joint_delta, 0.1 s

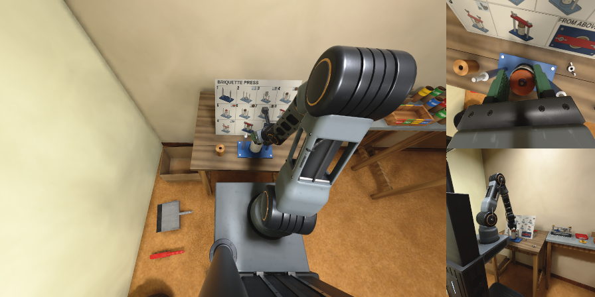R joints 8 19 145 129 19 24, 416 -5 960, 50 18 -85, 35 -94 1, 46. Torso joints 584. Base. Head 0 62. Camera 4 167 1593, 47 0 -88, 0 -100 0

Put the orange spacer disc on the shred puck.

R499521498540512458492 E500499
